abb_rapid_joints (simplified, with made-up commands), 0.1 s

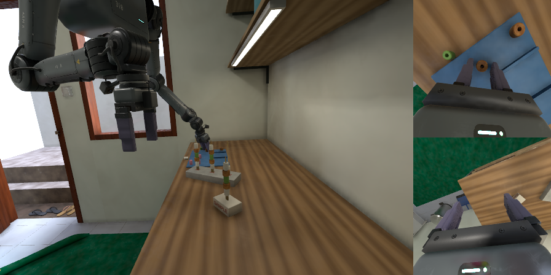R joints -33 -5 9 131 5 -98 -14, 239 -290 298, 0 0 -100, 0 100 0, 94. L joints -22 27 3 62 -8 -28 -111, 216 565 30, 22 31 -93, 82 -57 0, 40. Torso joints 734. Base. Camera 488 -696 394, -20 96 -21, 98 20 -6
T_ROB_R: MoveAbsJ [-32.7,-4.7,8.5,131.2,4.6,-98.2,-14.4], v10, fine, tool0;
T_ROB_R: g_MoveTo 94.0;
T_ROB_L: MoveAbsJ [-22.4,27.4,3.5,62.1,-7.7,-28.3,-110.7], v10, fine, tool0;
T_ROB_L: g_MoveTo 39.8;
Set_torso [734.3];
Set_base [0.0,0.0,0.0];

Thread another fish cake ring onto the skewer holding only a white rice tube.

T_ROB_R: MoveAbsJ [-32.7,-4.7,8.5,131.2,4.7,-98.2,-14.4], v10, fine, tool0;
T_ROB_L: MoveAbsJ [-22.1,27.3,3.2,61.4,-7.6,-28.0,-110.8], v30, fine, tool0;
T_ROB_L: g_MoveTo 19.8;
